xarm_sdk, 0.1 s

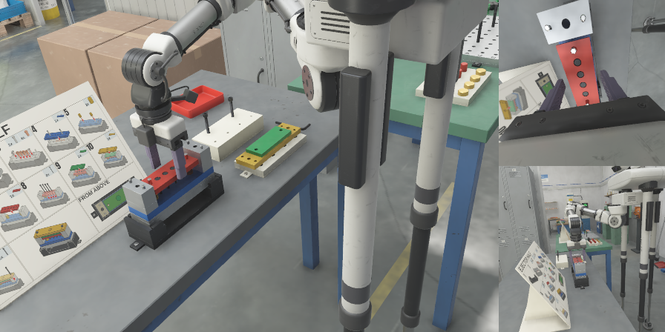R 554 156 127, 0 0 -100, -100 0 0, 66. Base. Camera -157 702 698, 55 -62 -56, -79 -61 -10
arm.set_servo_cartesian([554.3, 155.6, 127.1, 179.9, -0.1, -89.8])
arm.set_gripper_position(513)
base.move(0.0, 0.0, 0.0)

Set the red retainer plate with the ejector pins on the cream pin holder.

arm.set_servo_cartesian([554.3, 155.6, 117.1, 180.0, -0.1, -89.8])
base.move(-0.2, 0.0, 0.0)
